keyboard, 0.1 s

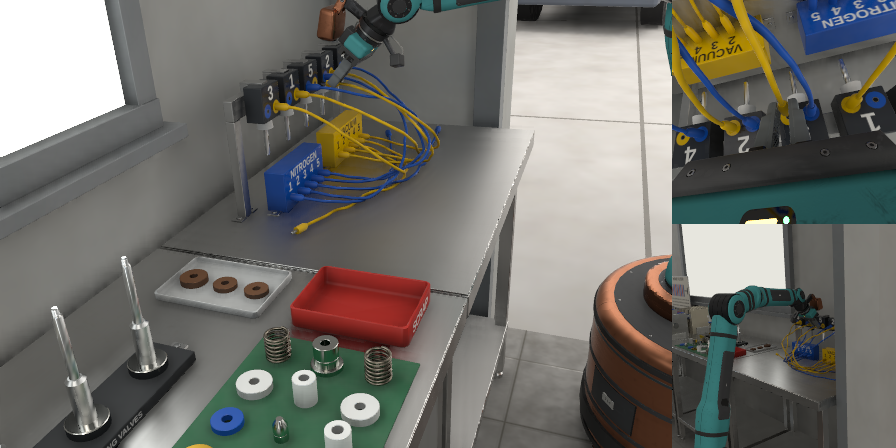R -19 334 1406, -60 77 24, -37 0 -93, 13. Camera 1349, -2 44 90, 100 6 0

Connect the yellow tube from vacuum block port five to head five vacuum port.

> a2 w1 j1 x13
